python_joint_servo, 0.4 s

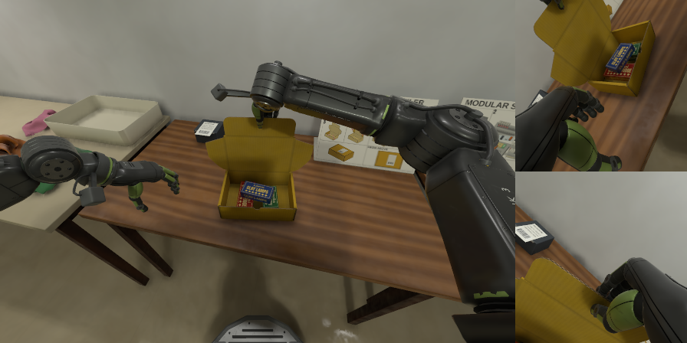R joints 96 17 -84 88 47 -80 72, 612 -6 288, 25 1 -97, 97 0 26, 0, tips 15 38 123, 21 50 124, 2 50 125, -13 50 121, -28 52 109. L joints 71 80 -68 123 89 -57 -2, 409 260 182, 1 0 -100, -71 71 -1, 69, tips 15 -5 125, 21 -89 125, 5 -89 125, -13 -89 122, -26 -87 110. Torso joints 396. Base. Head 0 45. Camera 104 2 587, 71 0 -71, 0 -100 0
right.servo_j([1.679, 0.296, -1.471, 1.529, 0.816, -1.393, 1.262])
right.gripper.move(0.000)
right.move_thumb(0.015, 0.038, 0.123)
right.move_index(0.021, 0.050, 0.124)
right.move_middle(0.002, 0.050, 0.125)
right.move_ring(-0.013, 0.050, 0.121)
right.move_little(-0.028, 0.052, 0.109)
left.servo_j([1.241, 1.389, -1.194, 2.155, 1.561, -0.994, -0.040])
left.gripper.move(0.069)
left.move_thumb(0.015, -0.005, 0.125)
left.move_index(0.021, -0.089, 0.125)
left.move_middle(0.005, -0.089, 0.125)
left.move_ring(-0.013, -0.089, 0.122)
left.move_little(-0.026, -0.087, 0.110)
torso.move(0.396)
base.move(0.000, 0.000, 0.000)
head.move(-0.001, 0.785)

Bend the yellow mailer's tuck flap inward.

right.servo_j([1.651, 0.343, -1.527, 1.714, 0.574, -1.423, 1.440])
right.move_thumb(0.021, 0.077, 0.101)
right.move_index(0.019, 0.032, 0.114)
right.move_middle(0.005, 0.038, 0.118)
right.move_ring(-0.012, 0.044, 0.119)
right.move_little(-0.027, 0.050, 0.108)
left.servo_j([1.242, 1.389, -1.194, 2.156, 1.561, -0.994, -0.039])
left.move_thumb(0.015, -0.004, 0.125)
left.move_little(-0.028, -0.092, 0.108)
